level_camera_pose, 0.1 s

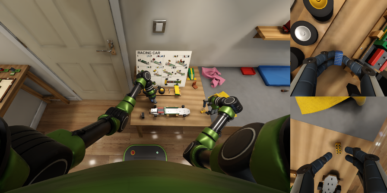R 458 819 326, 0 100 0, 34 0 -94, 31, tips 0 -25 145, 12 24 147, -12 24 147. L 62 843 409, 18 98 -4, 47 -12 -88, 13, tips 0 14 145, 12 -15 147, -12 -16 146. Base. Head 0 62. Camera 1684, 0 88 47, 100 0 0
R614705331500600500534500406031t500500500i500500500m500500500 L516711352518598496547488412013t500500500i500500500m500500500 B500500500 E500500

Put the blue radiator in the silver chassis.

L523700349518598499560488421000t500488495i500511496m500509497
